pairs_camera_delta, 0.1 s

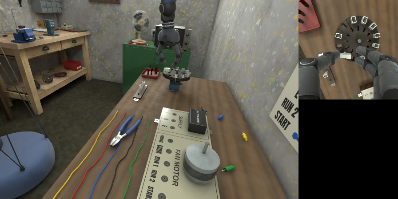R 111 -204 877, 10 83 56, 85 22 -48, 40, tips 0 -32 176, 15 30 178, -15 30 178. Base. Camera 407, 8 -87 -49

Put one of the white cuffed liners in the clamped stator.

position x=+2 y=+2 z=+3 rotation rx=-4.8 ry=+6.8 rz=+5.7 grip=+1 thumb thumb_x=+0 thumb_y=+0 thumb_z=+0 index index_x=+0 index_y=+0 index_z=+0 middle middle_x=+0 middle_y=+0 middle_z=+0 | base forward=+0 left=+0 turn_left=+0.0
